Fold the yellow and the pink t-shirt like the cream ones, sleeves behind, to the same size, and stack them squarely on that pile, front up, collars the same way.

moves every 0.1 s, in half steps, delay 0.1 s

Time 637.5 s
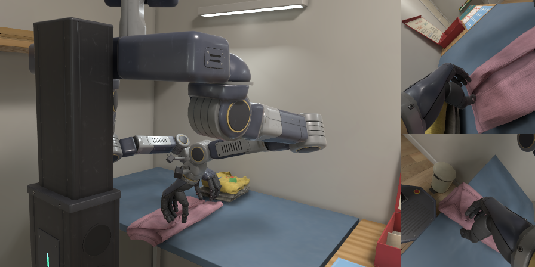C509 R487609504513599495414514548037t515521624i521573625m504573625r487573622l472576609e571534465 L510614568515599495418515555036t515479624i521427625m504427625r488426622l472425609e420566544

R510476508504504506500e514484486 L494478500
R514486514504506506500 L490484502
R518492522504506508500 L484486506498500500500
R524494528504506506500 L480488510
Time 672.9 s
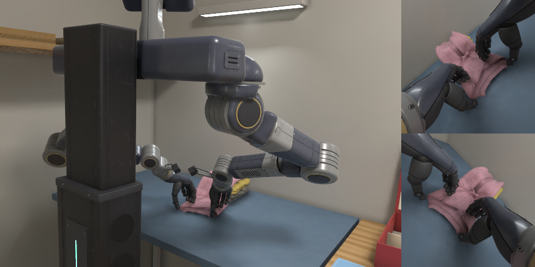C509 R517618545489598514512488599057t515511625i521582625m504582626r487582622l473585609e581554464 L491618556515599501429512430056t515489624i521418625m504417625r487418622l472416609e386566527

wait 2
L500502498
R498502498 L500504498
L500506498
R500502498 L500506498
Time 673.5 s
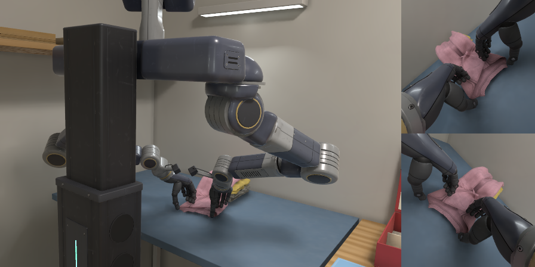C509 R517619545489598514512488599057t515511625i521582625m504582626r487582622l473585609e580554464 L491619556515599501429512430056t515489624i521418625m504417625r487418622l472416609e386566527

R500502500 L500506498
L502504498
R500502498 L502504498
R500502498 L500506498
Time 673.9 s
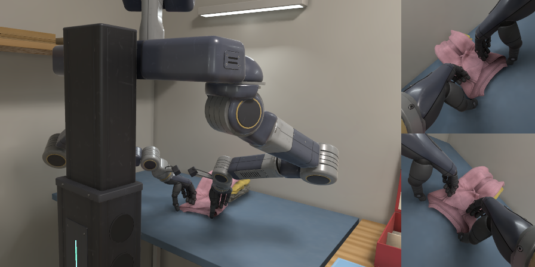C509 R517619545489598514512487599057t515511625i521582625m504582626r487582622l473585609e580555464 L491620556515599501429512430056t514489624i521418625m504417625r487418622l472416609e386567527

R500502498 L500506498
R498502500 Lt502500500
R500504500
Rt500501500 Lt502500501
Rt500502500i500499500m500499500r500494500l500494500 Lt501497500i500501500r500505500l500505500
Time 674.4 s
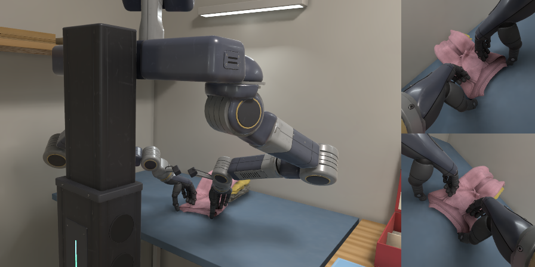C509 R517620545489599513512488599057t515510625i521582625m504582626r487582622l473585609e580555464 L491620556515599501429512430056t514489624i521418625m504417625r487418622l472416609e386567527

R500502500500500500500t500508499i500496499m500497499 L502506500t501491500i500504500m500502500
R502502502t501516498i500492499m500495499l500495500 L502506502t502484499i500508500m500504500
R502502504t502527495i499486498m500492498r500497500l500497500 Lt503473496i500513499m500507499r500502500l500502500
R500500504t502524495i499486499m500491499r500496500l500496500 L502504504t502475495i500513498m500508499r500504500l500504500
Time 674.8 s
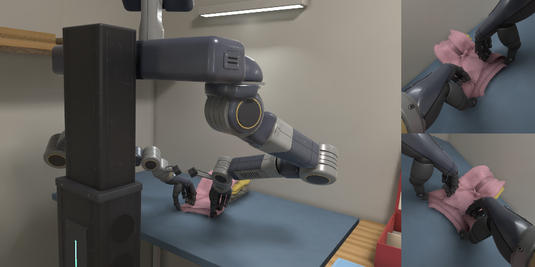C509 R517620545489599513512488599035t516525623i521574624m504577625r487576622l473578609e580555465 L491621557515599501429511430037t516475623i521426625m504421625r488422622l472421609e387567528

R500500502t501515497i500489499m500491499r500493500l500493500 L504502502t501487497m500508499r500507500l500507500
R500502500t500503500i500495500m500493500r500492500l500492500 L502500500t500500501i500504500m500506500r500509500l500508500
R500504502t499496502m500495500r500492500l500492500 L502502500t499507503i500500501r500507500l501507500
R500504502t499494503i500501501m500498501r500495500 L502504502
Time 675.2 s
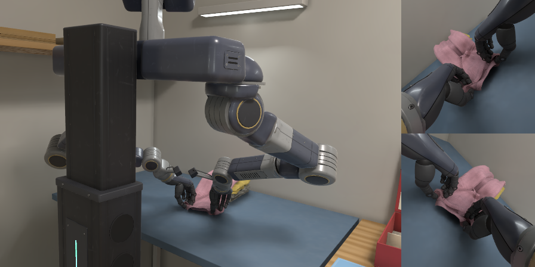C509 R517621546489598514512488599013t517538621i521564624m504568624r487568622l472570609e579555465 L492621557515599501429512431019t516465622i521434624m504429624r488431622l472429609e387567528

R502504502t499491503i500504501m500501501r500501500l500501500 L502506502t499508502i500497501m500500501r500499500l500499500
Rt499489502i500505501m500503501r500503500l500504500 Lt499509502i500497501m500500501l500497500
R502506502t499489502i500505501m500504501r500504500l500505500 L500506502t499509502i500497501r500497500
Ri500502501m500501501r500501500l500501500 L500506502t499505501i501500500m500499501r500503500l500503500
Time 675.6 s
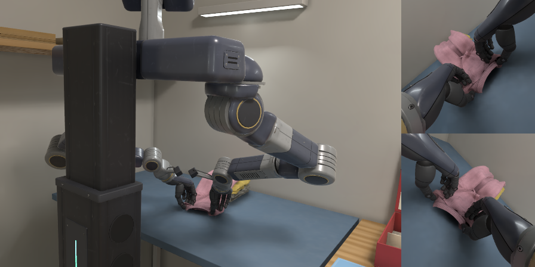C509 R517621547489598514512487599022t516531622i521568625m504568624r487569622l472571609e579555465 L493621558516599502429513431023t516469623i521431625m504430625r488430622l472428609e388568528

R502506500t498491502 L500508502t500499500i500503499m500500501r500505500l500505500
R502506500t499498502i500499500m500501501r500495500l500495500 L500508502t500493499i500506499m500502500
R502506502t500508499i500494499m500498500l500495500 L500508504t501485496i499509498m500503499
R502508502t501519494i500489497m500495499 L502506504t502476491i499513496m500506498l500501500
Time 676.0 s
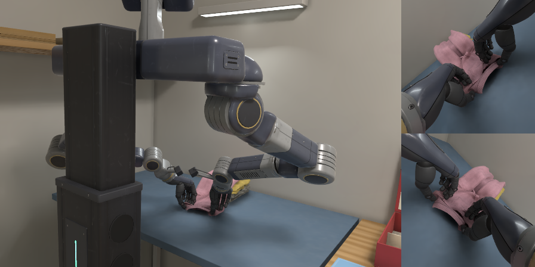C509 R517620548489598514512488599022t516531623i521567625m504568625r487566622l472568609e579554466 L493621558516599502429512431015t516464622i521436624m504432624r488435622l472433610e388568529

R502508502t502528489i500484495m500492497r500497500l500497500 Lt502478491i499513496m500507499r500502500l500502500
R502504500t502525489i500486495m500492498r500497500l500497500 L498504502t502481492i500513496m500507499r500502500l500503500
R500504500t501516493r500497500l500497500 L500506502t502484493r500502500
R500504500t502517492i499487496m500494499r500497500l500497500 L500506502t502482491i500516495m500507498r500503500l500503500
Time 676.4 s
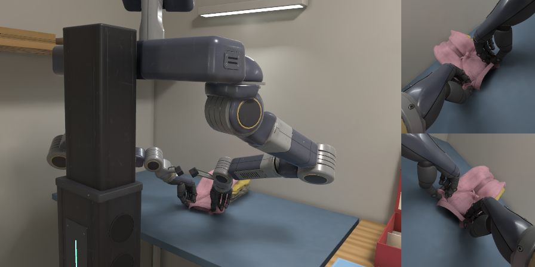C509 R518621549489598514512487599000t517546619i521561624m504562623r487562622l472564609e579555466 L494621559516599502429513431002t517454620i521438624m504436623r488438622l472435610e389568529

R502504500m500494499r500497500l500497500 L500506502r500503500l500503500
R502506502t502519490i499484495m500493498r500497500l500497500 L500508502t502481490i499517494m500507498l500503500
R502506502m500493498r500497500l500497500 L500508502t502480490i499518494r500502500
Rt502521489i500483494m500493498 L498506502t502479489l500502500
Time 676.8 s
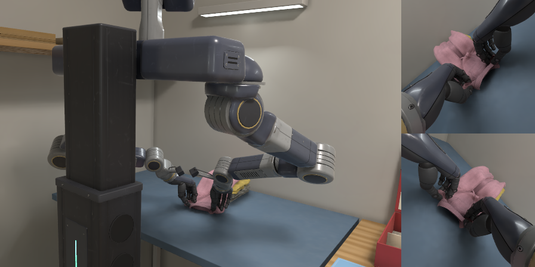C509 R518621550489598514511487599000t517546620i520560625m504560623r487559622l472561609e579554467 L494621560516599502429513431001t518454620i522439625m504439623r488441622l472439610e389568530

R502506502m501493498r500498500l500498500 L500506504i498519493m500507499r500502500
Rt502522488i499482493m501492498r500498500l500498500 Lt501478488m500507498l500502500
Rr500498500 Li498520492m500507498r500502500
Rt502523488 L498508500t502477488m500507498
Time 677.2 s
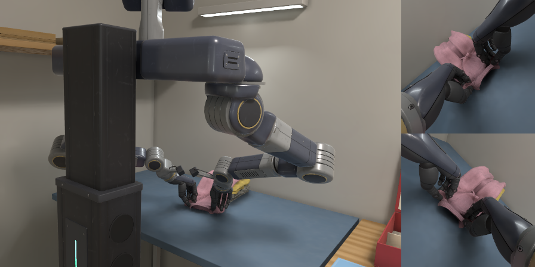C509 R518621550489598514511487599000t517546620i520560625m505558624r487556621l472558609e579554467 L494621560516599502429513431000t517455620i520439625m504440624r488443621l472441610e389568530

R502506498i500481492m500493497l501499500 Ll500501500
Rr500499500
Rt502523487i499480492m500492497r500498500l500499500 Lr500501500
Rl500499500 Li499521492
hold
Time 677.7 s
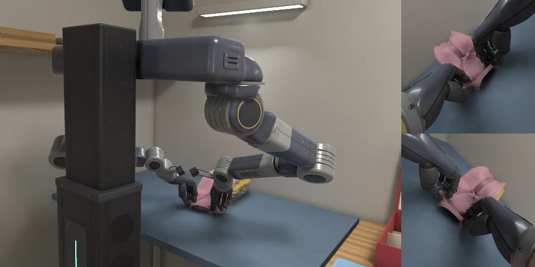C509 R518621550489598514511487599000t517546621i521561625m504558624r487555622l472557609e579554467 L494621560516599502429513431000t517454621i520439625m504440624r488444622l472442609e389568530

Rt502524487 Ll500501500
Lt503476487m501507497r500501500
L496508500
Rl500499500
R502502498i500479492 L496504500
R502498498m500492497 L498500502
R500494498 L498494502498500500500i501522491m500508497
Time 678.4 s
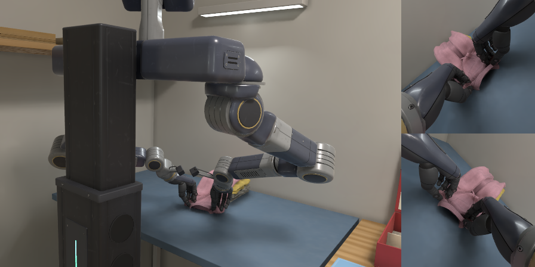C509 R518620550489598514511487599000t518546621i522560626m504558624r487554622l472556609e579554467 L494621560516599502429513431000t516454621i519438626m504440624r488444622l472443609e389568530

R500488498m500491496r500499500 L498490502498502500500
R500484498t501524486l500499500 L498486500
R500484498500500502500r500499500 L500484500500502500500r500501500
R500484500i495479492 L500484500t502476487
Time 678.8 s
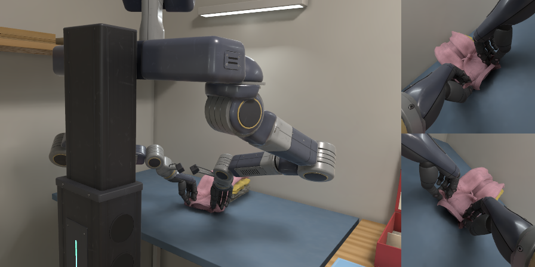C509 R518618550489598513512488599000t518547621i524560626m503557624r487554622l472555609e580553467 L494618561516599500428512431000t518454621i522439626m504440624r488445622l472443609e389566532

R500484500 L500484500498502500500
R500486498i497479491 L500484500l500501500
R500486498i501478491m501492497r500499500 L500486502500502498500
R500486498500500502500t503525486 L500488500m501509497
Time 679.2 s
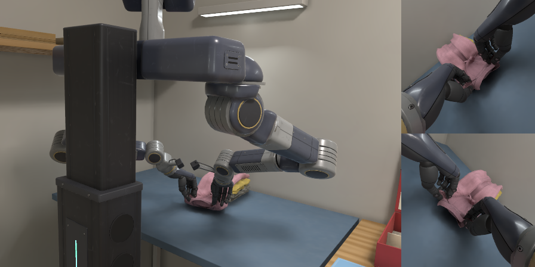C509 R518615550488598513512488599000t517547621i520560626m503556624r487553621l472555609e580551467 L494615562516599499428511432000t518454621i522438626m503440624r488445622l472443609e388564535

R498488498 L500488500500502500500
Rr500499500l500499500
R500498498 Lt502475486i498523491
Rt501525486
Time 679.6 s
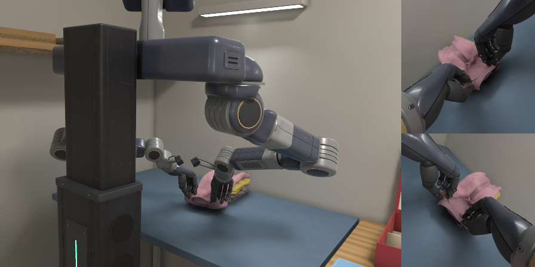C509 R518613550488598513512488599000t518548621i524560626m503555624r487552621l472554609e581550467 L494613562516599499427511433000t518454621i521438626m504441625r488445622l472444609e388562536

Rm501493497
Lr500501500
Rl500499500
Ri496477490m501492496r500499500 L500498498
R500498498 L500496498
R500494500 L500494498
R500490500500502500500e502488508 L498490500498502500500
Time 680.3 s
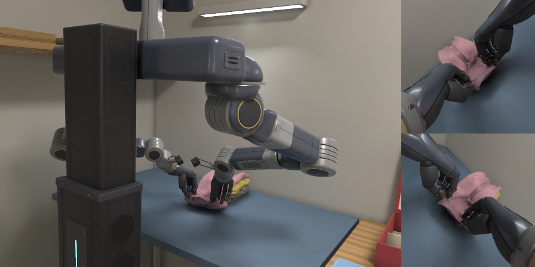C509 R518613551488598513512488599000t519549621i526559626m504555624r487551621l472553609e581550468 L494613562516599499427511433000t517454621i521439626m504441625r488446622l472444609e388562536

R500486498i493478491 L498486502l501501500
R500484500500502502500 L500482502498502498500
R502480502 L500478504498504498500
R502478502500502502500i500476490 L500476504498506498500
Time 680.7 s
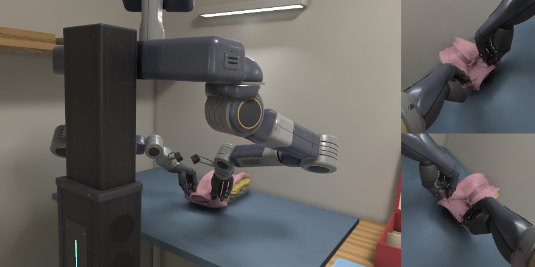C509 R518610551487598513513489598000t517549621i519561627m504555624r487551621l472553609e582548469 L494610563517598497426511434000t517454621i521439626m504441625r488446622l473444609e387558539

R502474502500504502500 L500472506498504498500
R502472504 L500470508498504498500
R504472506498502502500 L502470510498506498500
R504470506498504502500 L504470510498506498500
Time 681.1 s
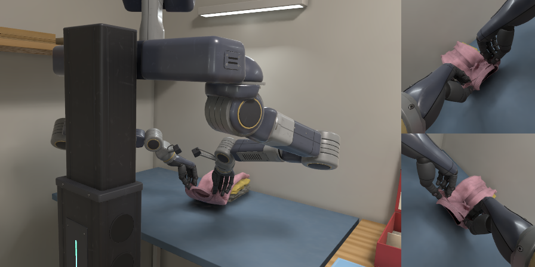C509 R518603553485598513516490598000t516549621i516561626m503554624r487551621l472553609e582545470 L494603565519598494423511437000t517454621i521439626m504441625r488446622l473445609e386552543

R504470506500504502500e504478508 L504470510498504500500
R504468508500502502500 L504468512498502500500
R504468510498502500500 L506468512498502500500
R506470512498504500500 L508468514500504502500
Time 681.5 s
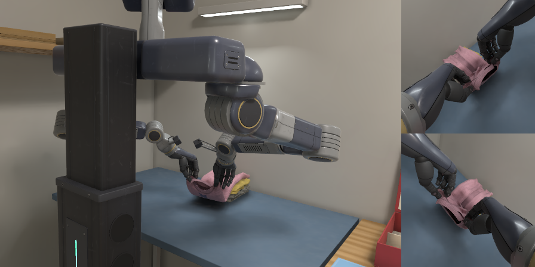C509 R519597554485598512518491598000t517549621i516561626m504554624r487551621l472553609e583540472 L495597568519598492422510439000t517454621i521439626m504441625r488446622l473445609e386545548

R508470514 L510468516500504502500e512464530
R510470514498502500500 L510470516e512466526
R510470514498502500500 L510472516498502500500e516470522
R508472514500502500500 L512474516498504502500
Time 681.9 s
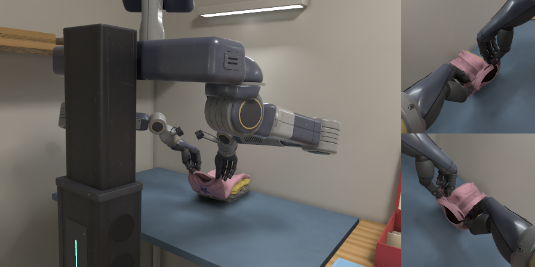C509 R521591558485598511520492598000t517549621i516561626m504555624r487551621l472553609e583536474 L497590572517598491420509441000t517454621i521439626m504441625r488446622l473445609e389537554

R510476516500504500500 L512476518
R514478518498504500500 L512478520
R514478518 L514478520500502502500
R514478520500502502500e498478510 L516478522
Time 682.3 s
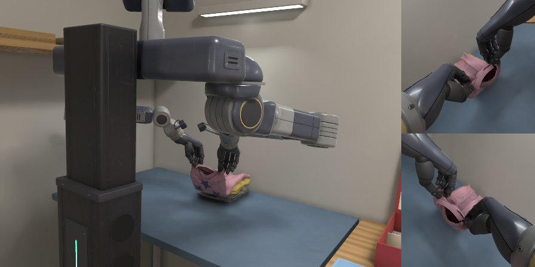C509 R524586562485598510522493597000t517549621i516561626m504555624r487551621l472553609e582533476 L500585576516598490419507442000t518454621i521439626m504441625r488446622l473445609e392533558

R516480522500502502500e496478512 L518478524500502500500
R518482522498502500500e494486512 L518482524498502500500
R518484522498502500500 L518486524498502502500
R516490522 L518490526500502502500
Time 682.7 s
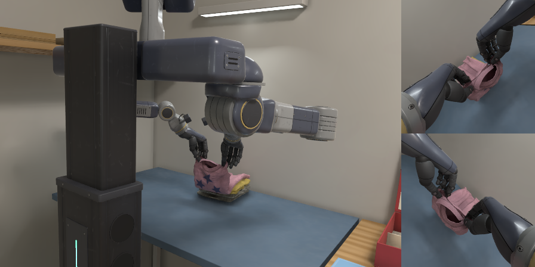C509 R527581568485598509524495597000t517549621i516561626m504555624r487551621l472553609e581529478 L504581582515598488418506443000t518454621i521439626m504441625r488446622l473445609e397530562

R516494524500502500500 L518492526500502502500
R518494524498502500500 L518494524
R518496524498502500500 L518496526500502502500e526490516
R518496524 L518496526
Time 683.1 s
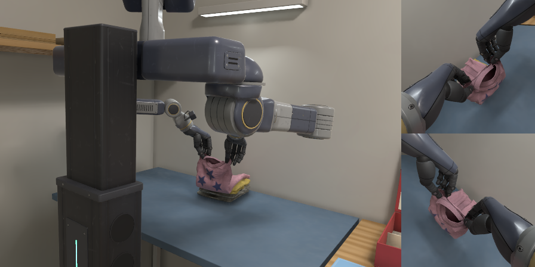C509 R531580574484598508525496597000t517549621i516561626m504555624r487551621l472553609e580528481 L508580589513598488417504445000t518454621i521439626m504441625r488446622l473445609e402529565

R520496526500502500500 L520496526
R520498526498502500500 L520498526500500502500
R518498524 L518498526498502502500
R518498524498502502500e486494518 L518498524498502502500
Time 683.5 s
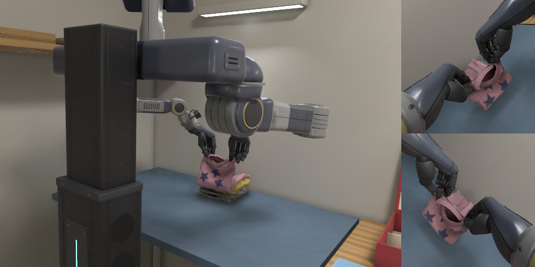C509 R535580580484599507526498597000t517549621i516561626m504555624r487551621l472553609e577528483 L512580595512598487416503445000t518454621i521439626m504441625r488446622l473445609e408529568

R518500524 L520500524
R520502524498500500500 L520502526500500502500
R520506524 L518504524
R518506524498500500500 L518508524500500502500
